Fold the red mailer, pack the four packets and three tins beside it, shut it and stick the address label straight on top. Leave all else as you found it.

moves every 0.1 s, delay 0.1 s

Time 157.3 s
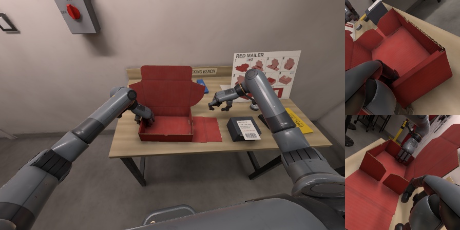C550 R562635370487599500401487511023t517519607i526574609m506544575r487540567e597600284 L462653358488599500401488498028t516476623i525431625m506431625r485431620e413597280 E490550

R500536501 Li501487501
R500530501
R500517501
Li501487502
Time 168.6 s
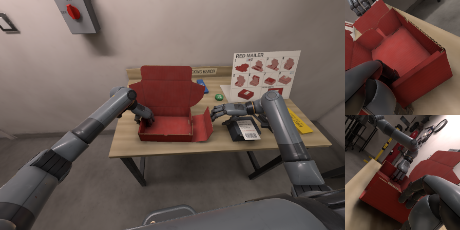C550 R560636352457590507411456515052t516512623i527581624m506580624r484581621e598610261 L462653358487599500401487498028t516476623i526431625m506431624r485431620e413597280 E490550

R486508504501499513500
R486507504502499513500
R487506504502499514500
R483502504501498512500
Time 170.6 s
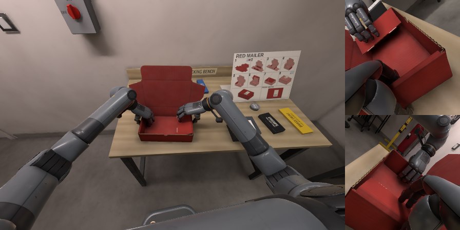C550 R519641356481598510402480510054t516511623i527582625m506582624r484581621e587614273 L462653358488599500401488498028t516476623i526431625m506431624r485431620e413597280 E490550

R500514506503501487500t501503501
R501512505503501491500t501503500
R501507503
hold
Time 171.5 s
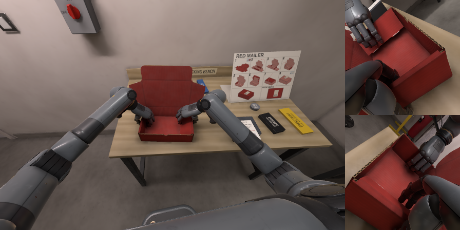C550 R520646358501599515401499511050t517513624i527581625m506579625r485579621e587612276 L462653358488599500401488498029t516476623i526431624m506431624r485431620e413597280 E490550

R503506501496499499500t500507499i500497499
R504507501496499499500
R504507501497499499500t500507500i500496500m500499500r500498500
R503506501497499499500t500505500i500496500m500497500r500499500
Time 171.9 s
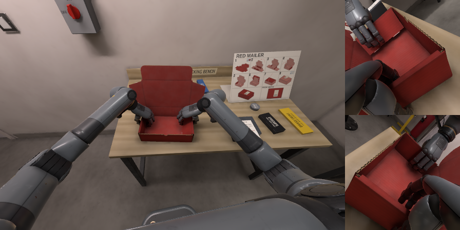C550 R522648358502599510400501509043t517519623i526579624m506579625r485575621e587612278 L462653358488599500401488498029t516476623i526431624m506431624r485431620e413597280 E490550

R503506501497499499500t500504500i500496500r500499500
R503506501496499499500t500504500i500496500m500497500r500498500
R503506501496498498500i500496500m500497500 Li501486502
R503506501497498498500t500503500i500496500m500497500
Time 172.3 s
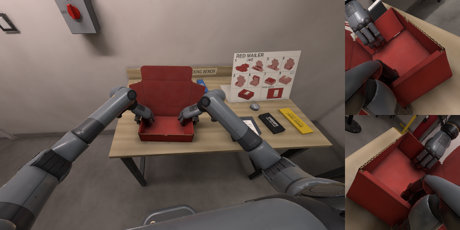C550 R523650357503600505400503508035t517524623i526575624m506576625r485574621e587611279 L462653358488599500401488498029t516476623i526431624m506431624r485431620e413597280 E490550

R503506502497499499500t500503500i500496500m500497500
R504506502496499499500t500503500m500497500r500498500
R504506501496499499500t500503500i500496500m500497500
Rt500504499i500495499m500496499
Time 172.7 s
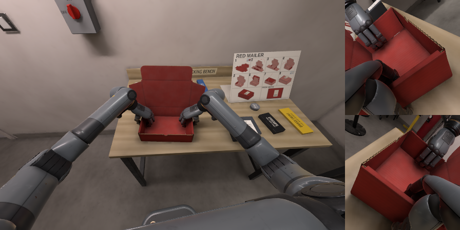C550 R524652357505600501400505505029t517527623i526572625m506573625r485572621e586610281 L462653358488599500401488498029t516476623i526430624m506431624r485431620e413597280 E490550

Rt500505499m500496499r500498499
R501501502500500500500i500494499m500496499 L501501502500500500500
Rt501505498m500496499 Li501487503
Rt501508498i500494499m500496499r500499500
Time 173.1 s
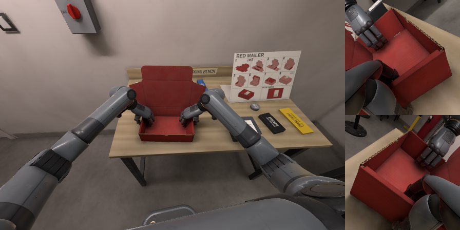C550 R524652357504600500400504505026t517528623i526570624m506571624r485571620e586610281 L462653358488599500401488498032t516476623i526423626m506431624r485431620e413597279 E490550

R500501500t501510498 Li500496501
Rt501510498i500494499m500496500 Li500498500
Rt501511497i499493499r500499500 Li500499499
R500502500t501513496i499492498m500495499 L500509499500500502500i500501499
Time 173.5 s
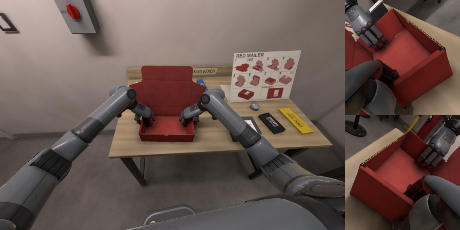C550 R524652357505600500400504505025t517528623i526569624m506570624r485570621e586610281 L462653358488599500401488498032t516476623i526423627m506431624r485431620e413597279 E490550

R501504499499500499500t502514496i499491498m500494498r500498500 L499515497499500503500i500502499
R501505498t502515496 L497517497i500503499
L496517497i500502500
Rt502517495i499490498m500493499r500497500 Li500502500
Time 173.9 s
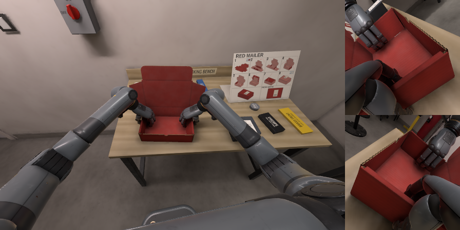C550 R524652357505600500400504505024t517529623i526569624m506570624r485570621e586610282 L463653359488599500401488498030t516476623i526427624m506431624r485431620e414597280 E490550

Li500502501
Rt503518494i499488497m500493498r500497499 Li500503501
R501505500499500503500t503520494r500496499
R503505500500500510500 Li500503501
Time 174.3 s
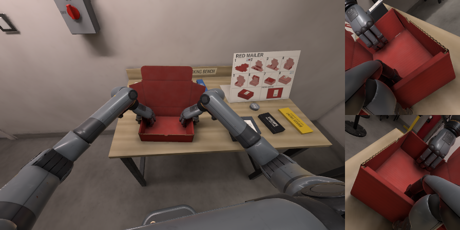C550 R524652357504600500400504505023t516529623i526569624m506570624r485569621e586610281 L464653359489599500401489498030t516476623i526429625m506431624r485431620e414597280 E490550

R503504500500500510500t503521493i499487497m500493498
R500504500499500505500t503521493i499486497m500491498 L492516498499500504500i500503501
Rt503519493i499486496r500496499
Rt504520493i499486496m500492498r500496499 Li500502500
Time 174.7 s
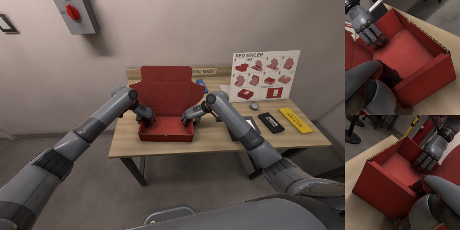C550 R524652357493600500400493505015t516534621i525566624m506567624r486567621e586611279 L463653359488599500401488498029t516476623i526430625m506431624r485431620e413597280 E490550

Rt504521492i499486495m500492497r500496499 Li500502500
hold
Rt504521491i499486495m500492497r500497499
Rt503519492i499488496r500499500
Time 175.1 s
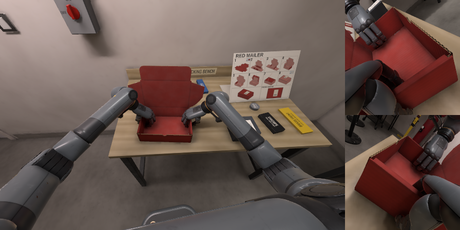C550 R525653357493600500400493505004t517540620i525560623m506561623r486563620e586611279 L463654359488599500401488498027t516476624i525434624m506431624r485431620e413597280 E490550

R496501502500499495500t503520491i499487496m500494498r500499500 Lt501499500i500498501
R495501502500499491500t503521491m500493498 Li500497501
R495502502499500489500t504523490i499485495m500492498r500498500 L494515499i500496501
R495502502499500489500t504525488i499484494m500491497 Lm500501501
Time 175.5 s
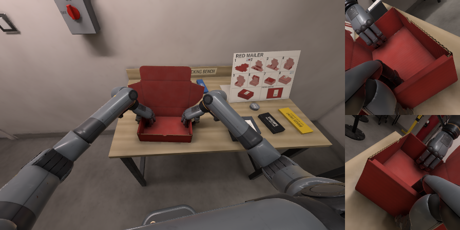C550 R525652357502600500400502505004t517540621i525560623m506561623r486562620e586610280 L463654359488599500401488498028t517476624i525434624m506431624r485431620e413597280 E490550

R496502502499500493500t504527487i499484494r500498500 Li500495502
R497502502500500497500t505529486i499483494m500491497r500498500 Lt501498500
Li500494502
R498503502t505530484i499482493m500490496r500497499
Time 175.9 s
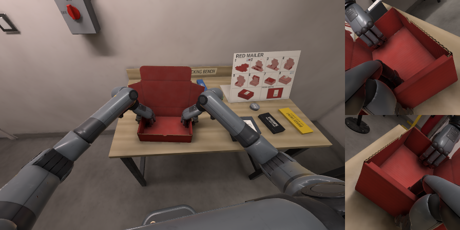C550 R524652357510599500401510505004t517539622i525559624m506560623r486561620e586609283 L463654359488599500401488499027t517476624i525434624m506431625r485431620e414597281 E490550

Rt505531483i499482492 Li501493502
Rt505532482
L494513499t500501500i501490502m500498500r500498501
L492503499499500502500t500507500i502483501m500491500r499492501
L492489499500500500500t500514500i502476500m500485500r499487500
L495470497500501494500t500517500i503471498m500483500r499486500
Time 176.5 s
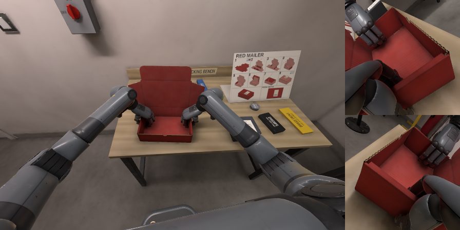C550 R524652356510599499401510505003t517539622i525558624m506559623r486560620e586609282 L462653358487599499401487499038t517479624i526424626m506426625r485426621e413597280 E490550

L498455495500501489500t500518500i502483498m500483500r499484500
L503455492500501487500t500514500i501494500m500488500r499486500
L511463490500501488500i500502501
L525479487500499490500
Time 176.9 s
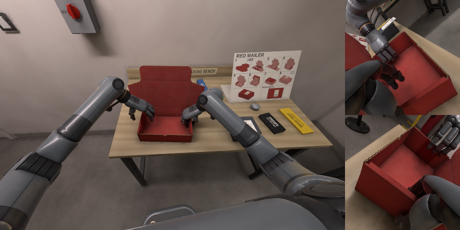C550 R525652357510599499401510505003t517539622i525558624m506559623r486560620e586609282 L463635355503600500400503500079t517500624i528402624m506406625r483407621e408595277 E490550

L539495484500498493500i500502500r500499500
L547503482500498495500i500501500
L548503481500497495500
L548503481500497495500
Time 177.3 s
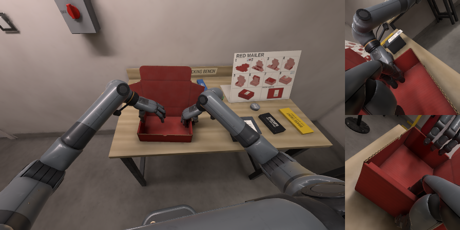C550 R525652356510599499401510505003t517539622i525559624m506559623r486560620e586609282 L480632348512599501401512497080t517502624i528405625m506405625r483405621e409600273 E490550

Rt506532483m500489495 L547504480500497495500
L547504481500497495500
L547504482500498495500
L546503484500498496500
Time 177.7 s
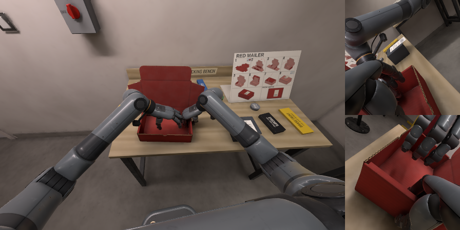C550 R525652356510599499401510505003t517539622i525559624m506559623r486560620e586609282 L501633339519598502402519492080t517502624i528405625m506405625r483405621e415606270 E490550

L544503487500498497500
L542504492501499498500
L537504497
L522503499500500499500
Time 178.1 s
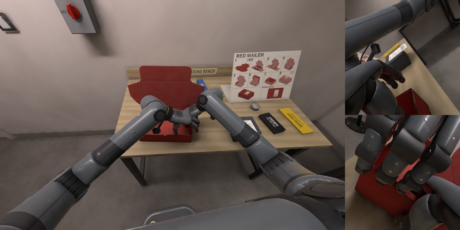C550 R524652356510599499401510505003t517539622i525559624m506559623r486560620e586609282 L519634334523597502403523490080t516502624i528405625m506405625r483405621e424610271 E490550

L507502499
Lt501499500
hold
hold
